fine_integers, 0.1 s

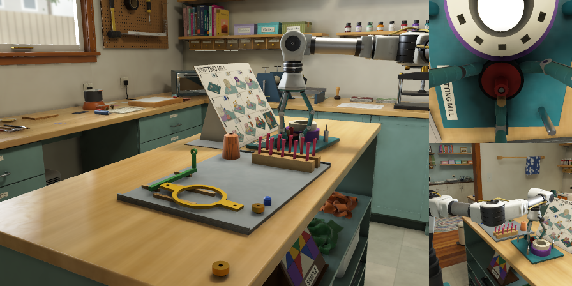R 549 -475 42, -1 1 -100, -72 70 1, 54, tips 0 -32 199, 29 17 199, -29 17 199. Camera 278 780 311, 39 -89 -23, -92 -40 -1
54855,-47531,4208,12208,-28924,-210,5401,0,-3243,19883,2912,1748,19927,-2898,1743,19918

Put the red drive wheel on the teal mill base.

54813,-47517,3548,12212,-28930,-208,3897,0,-2046,19664,1026,759,19427,-1016,804,19417
